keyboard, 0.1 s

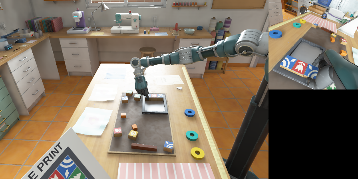R 78 658 959, 34 94 -2, -6 0 -100, 22, tips 14 21 124, 15 71 125, 7 45 62, -10 43 56, -22 41 51. Base. Camera 702, -1 54 84, 100 2 0

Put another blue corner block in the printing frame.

> w1 thumb 0 -2 0 index 0 3 1
